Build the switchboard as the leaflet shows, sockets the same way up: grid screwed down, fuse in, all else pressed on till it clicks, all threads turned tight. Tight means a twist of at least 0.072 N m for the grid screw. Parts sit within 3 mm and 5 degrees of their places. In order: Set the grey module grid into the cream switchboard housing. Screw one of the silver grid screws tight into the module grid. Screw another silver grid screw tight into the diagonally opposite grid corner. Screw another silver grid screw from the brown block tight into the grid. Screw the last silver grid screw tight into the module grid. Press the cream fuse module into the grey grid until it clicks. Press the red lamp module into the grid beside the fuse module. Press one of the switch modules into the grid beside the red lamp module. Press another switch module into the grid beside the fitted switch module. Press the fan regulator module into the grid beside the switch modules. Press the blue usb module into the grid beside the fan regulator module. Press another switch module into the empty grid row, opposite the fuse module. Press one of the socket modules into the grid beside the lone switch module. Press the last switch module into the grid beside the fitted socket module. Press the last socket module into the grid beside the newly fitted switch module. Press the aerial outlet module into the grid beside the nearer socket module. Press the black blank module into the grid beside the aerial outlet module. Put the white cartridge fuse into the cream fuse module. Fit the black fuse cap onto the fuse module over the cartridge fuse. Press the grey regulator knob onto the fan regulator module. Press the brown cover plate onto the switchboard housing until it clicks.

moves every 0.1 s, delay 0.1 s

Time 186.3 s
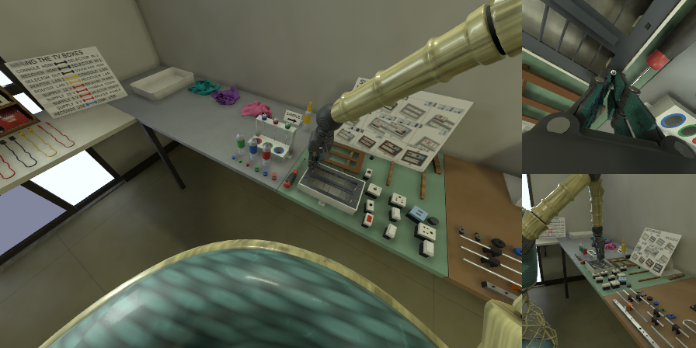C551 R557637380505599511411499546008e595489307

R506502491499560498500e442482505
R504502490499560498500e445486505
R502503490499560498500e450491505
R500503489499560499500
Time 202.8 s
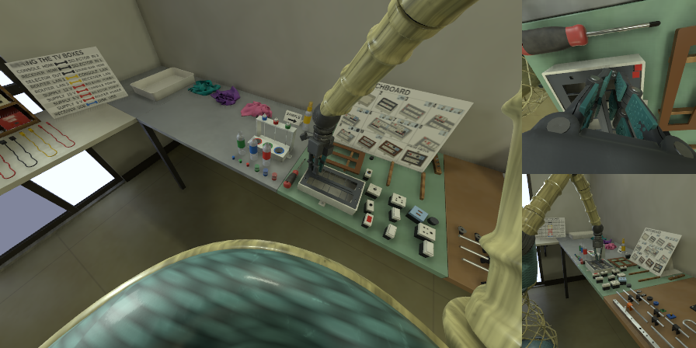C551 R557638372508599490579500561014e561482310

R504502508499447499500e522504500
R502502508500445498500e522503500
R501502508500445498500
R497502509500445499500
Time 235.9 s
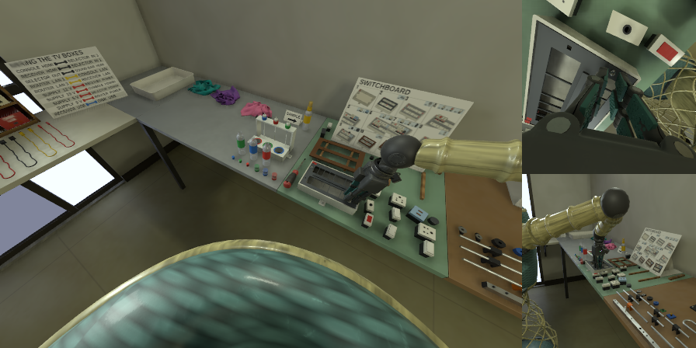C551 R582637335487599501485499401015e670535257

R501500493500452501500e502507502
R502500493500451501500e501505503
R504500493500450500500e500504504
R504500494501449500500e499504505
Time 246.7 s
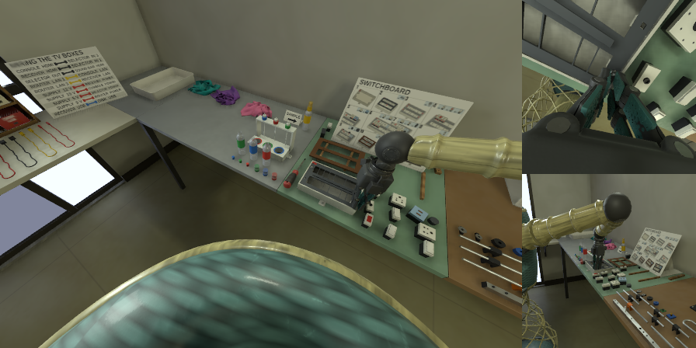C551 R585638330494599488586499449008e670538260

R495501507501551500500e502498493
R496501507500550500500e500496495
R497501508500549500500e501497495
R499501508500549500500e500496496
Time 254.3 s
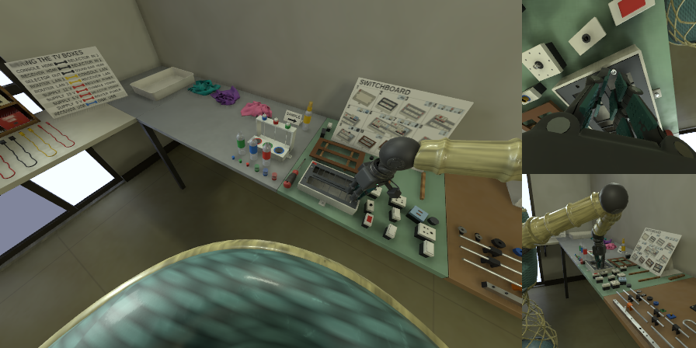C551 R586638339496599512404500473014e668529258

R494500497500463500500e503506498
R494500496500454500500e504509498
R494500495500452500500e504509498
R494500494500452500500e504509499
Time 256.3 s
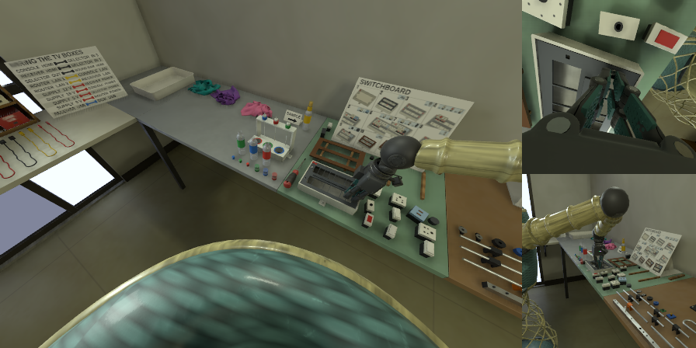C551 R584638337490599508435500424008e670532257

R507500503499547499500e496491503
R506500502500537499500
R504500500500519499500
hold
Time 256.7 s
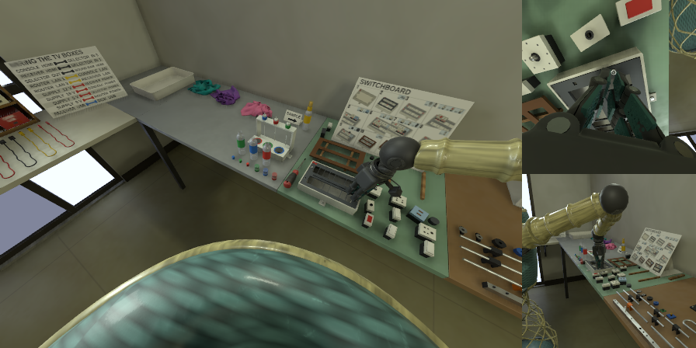C551 R586638339496599513405500470008e668529258

hold
R501501498499501500510
R501501498499501500507
hold
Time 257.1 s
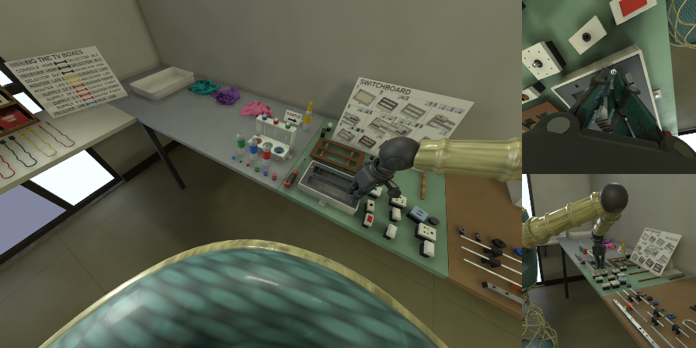C551 R586637339496599513404500472010e668529258

hold
R500502499500498500500
R497501498500481500500
R495500497500463500500e504507497
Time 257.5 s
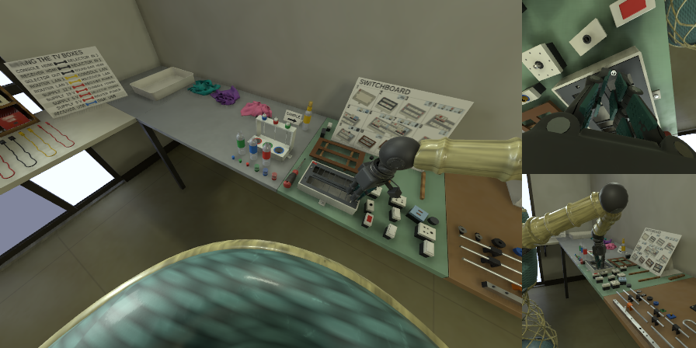C551 R586637339496599512405500468014e668529258

R494500496500455500500e505510497
R494500495500453500500e504510499
R495500494500452500500e503509500
R496501493500452501500e503508500
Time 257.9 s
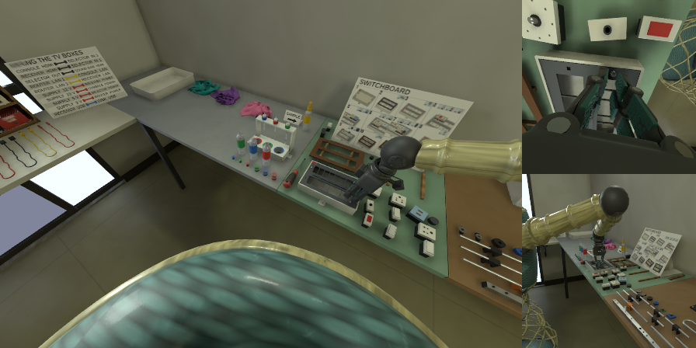C551 R583638337490599507446500416015e670533257

R497502494500460501500e502507501
R499501497500478500500e501504501
hold
hold
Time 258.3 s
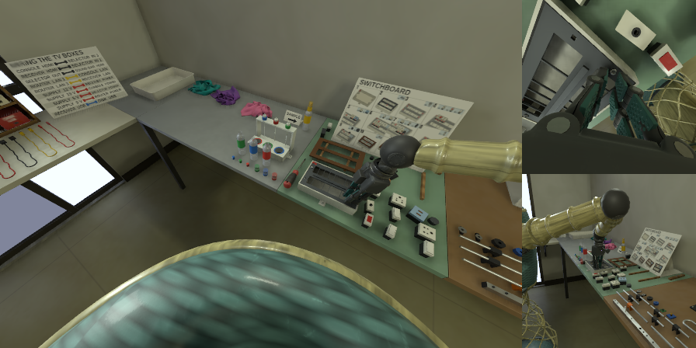C551 R582638335487599501489499401015e671535258

R503501500
R504502500
hold
hold
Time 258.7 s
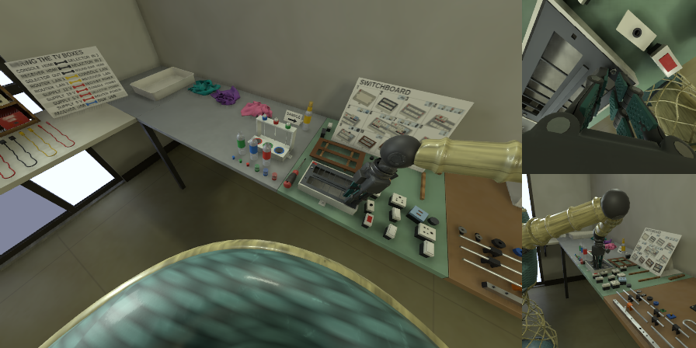C551 R583638335487599501489499401015e671535257

R504502500500500499485
hold
hold
hold
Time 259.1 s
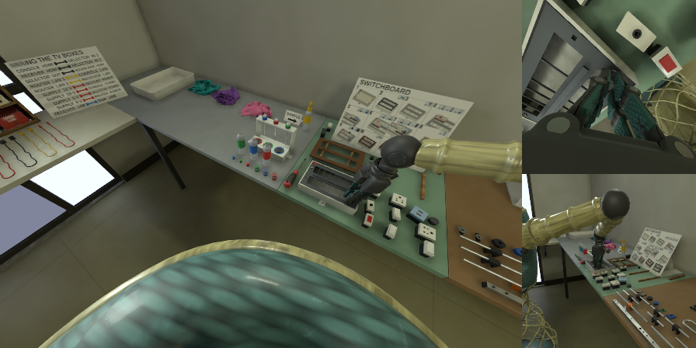C551 R583638335486599501489499401008e671535257

R502501502500510499500
R503501505499528499500
R504501506499541499500e497493501
R506501507500546499500e498494499
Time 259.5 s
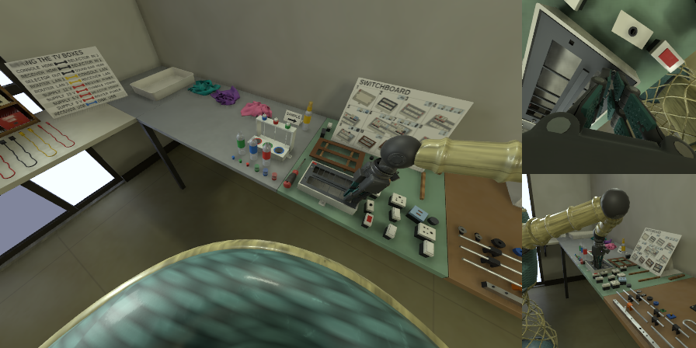C551 R583638336487599503464499407008e670533257

R507501506500547499500e497493501
R507501505500546499500e496492502
R506501504500536498500e496494504
R504501502500518499500e498495501
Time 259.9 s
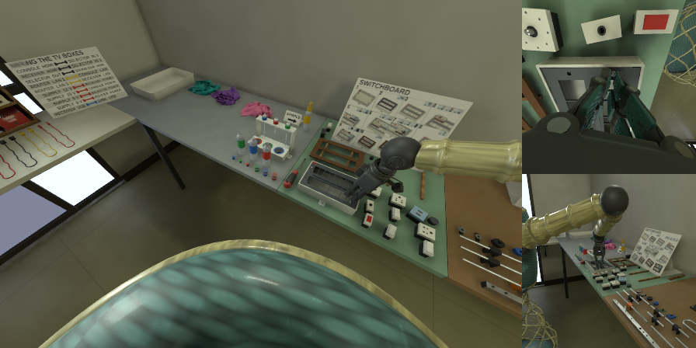C551 R585638338493599510415499448008e669531258

Re499498500
hold
R502501500500502499500
hold
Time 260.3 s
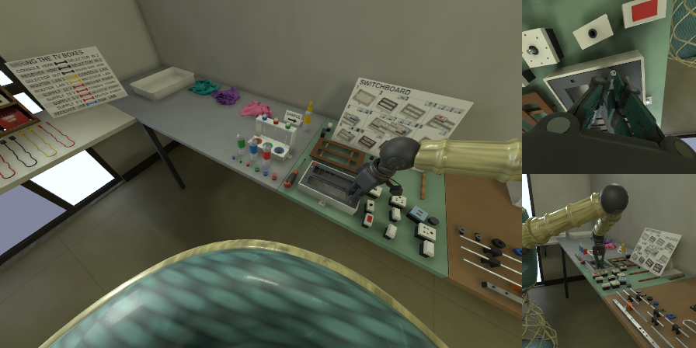C551 R585638338494599511411499455008e669530258

hold
R502501500500502500510
R502501500500501500507
hold
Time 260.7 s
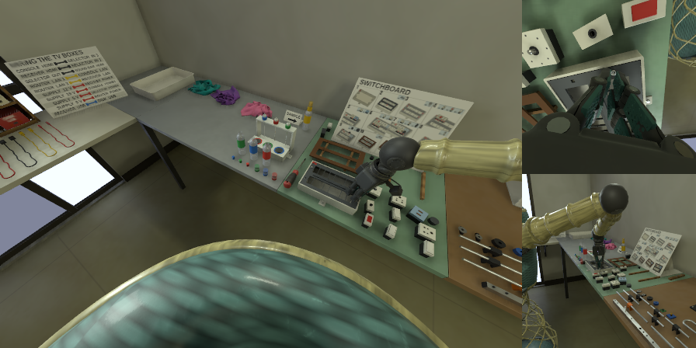C551 R585638339494599511410500456012e669530258

hold
hold
R501500499
hold
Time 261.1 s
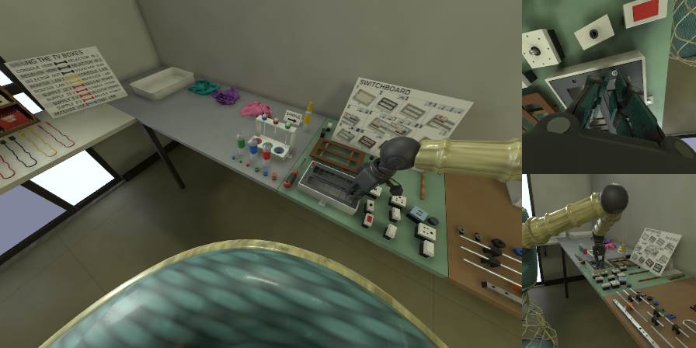C551 R586638339494599511410500455014e669530258

hold
hold
hold
R500495500500501500509
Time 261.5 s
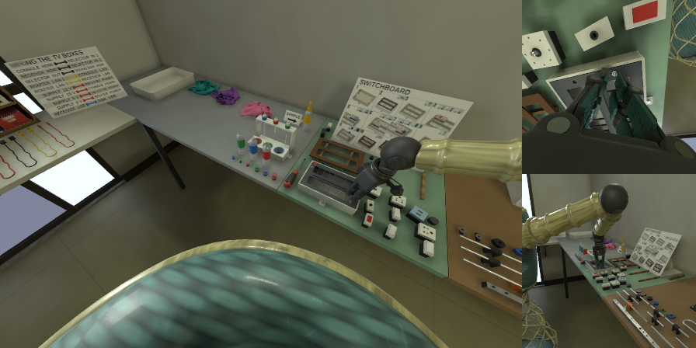C551 R586638339494599511410500456014e669530257

R502489500
R510490500
R522494502499500499500e507506484
R537499503e512512475
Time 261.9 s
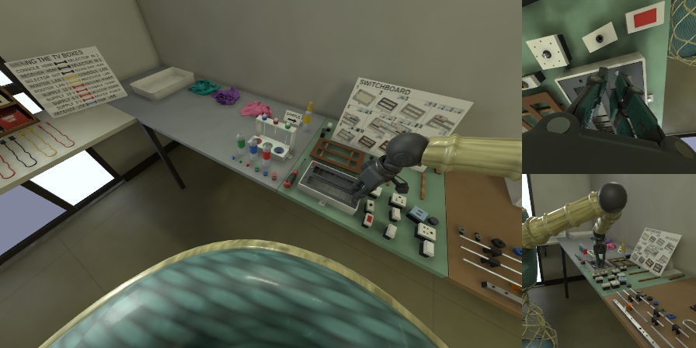C551 R591634339495599511410500456015e670530253

R550502504e514516467
R558502504499499499500e514518465
R561501504e511518468
R562502505e509517471
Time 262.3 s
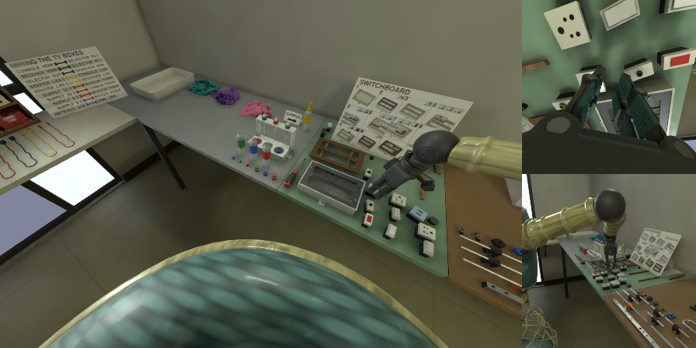C551 R614635340495599509411499455024e676538238

R562502505499500499500e507515476
R562502505499499498500e506514480
R562502505499499498500e505512482
R562502504e503511487
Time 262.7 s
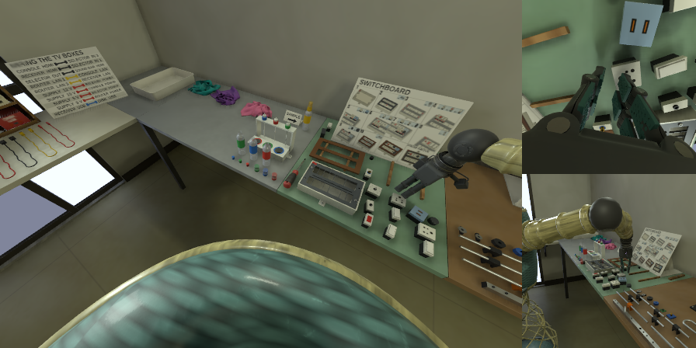C551 R641636342495600508411499454024e679544228

R562502505499500498500e502508492
R562502507499500498500e502507496
R561502510499500498500e501504504
R559501517498499498500e499499515
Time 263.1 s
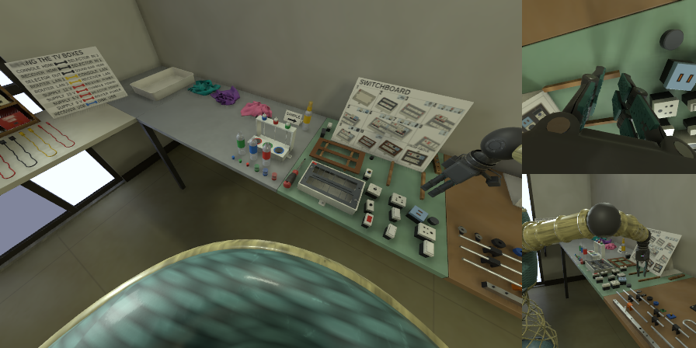C551 R668638345496600506411499454024e680548226

R556499527
R548498538498499498500
R542497546498499497500
R537496551499499497500e487496560
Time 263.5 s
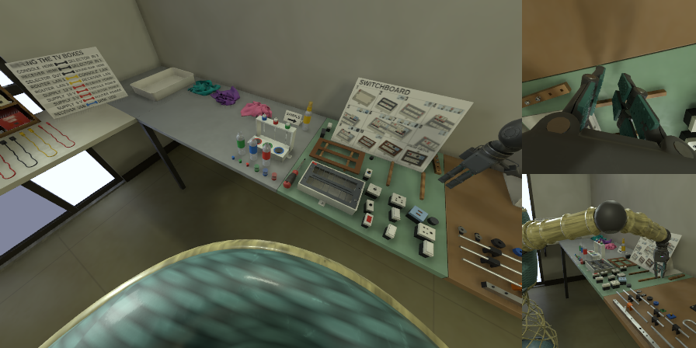C551 R690637359497600502412499453024e677544244

R533496552499499497500e485503561
R528497548499499498500e483505557
R523498541499499498500e483506550
R516502529e488509535
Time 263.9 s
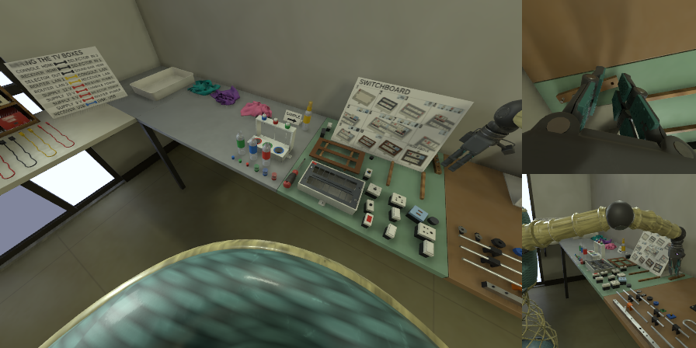C551 R703636378498600500413498451024e670546267

R508507517e493508521
R503510508e497506510
R500509504e499504504
R498505502e500503501
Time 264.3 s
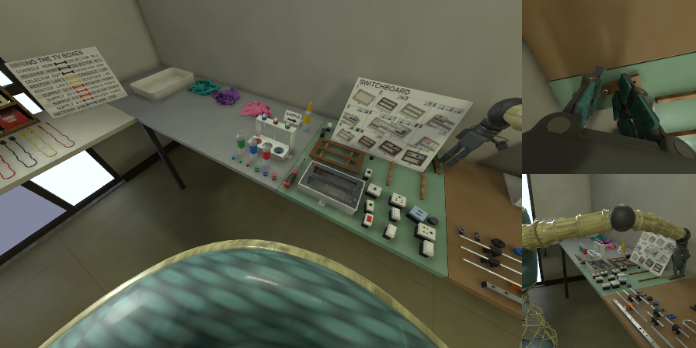C551 R706640383499600500413499451024e668550273

R498501501500500499500e500501500
hold
hold
R499503500500500500491
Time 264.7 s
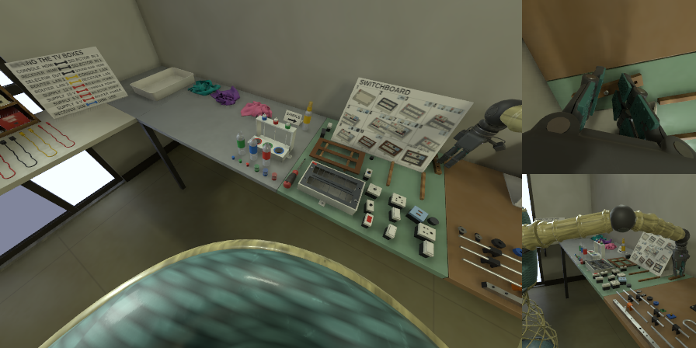C551 R705641383500600500413500451024e668550274

R499506500
R499507500
R498506500
R498503500
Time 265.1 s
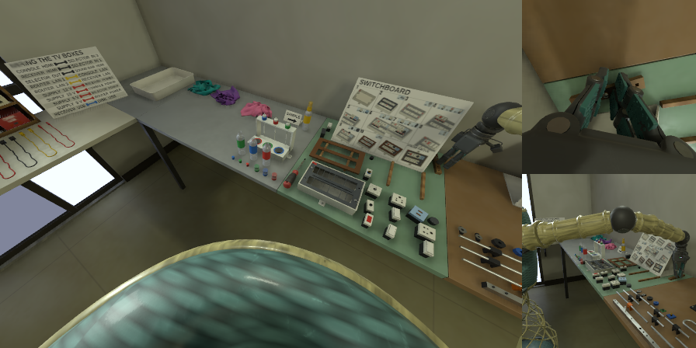C551 R705644383500600500413500451015e668551274

hold
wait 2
R500498500
hold
hold
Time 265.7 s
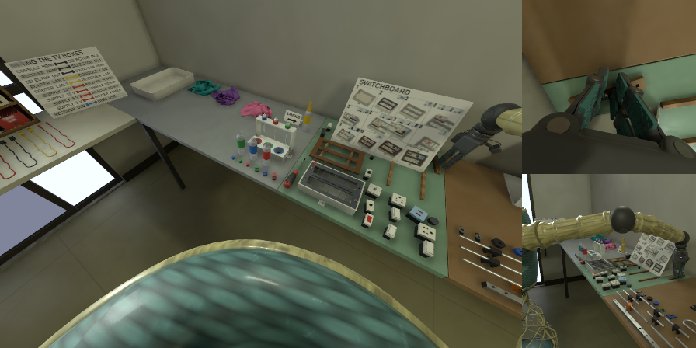C551 R705644383500600500413500451015e668551274

hold
R499499500500500499485
hold
hold
hold
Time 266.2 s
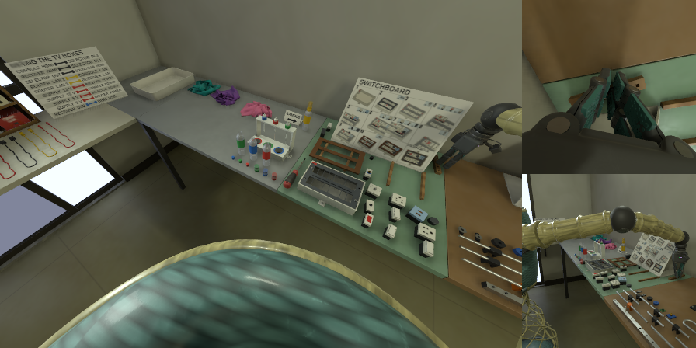C551 R705643383501600500413501451000e668551274

hold
hold
hold
hold
